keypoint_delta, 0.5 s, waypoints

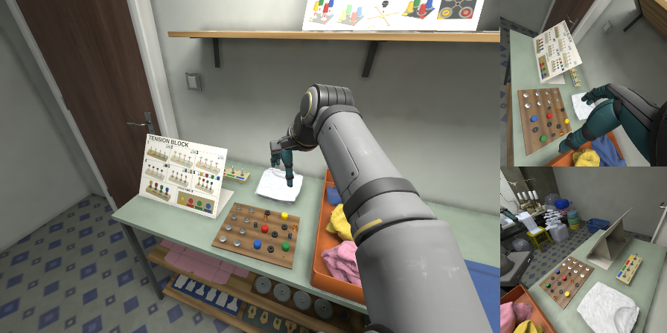R 79 294 418, 0 100 -1, -26 1 97, 78, tips 13 -7 104, 20 82 106, 5 85 105. Base. Camera 1482, 0 56 83, 100 0 0

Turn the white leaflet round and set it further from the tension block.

R478561593494476472524508406t500516500i500485500m500483500
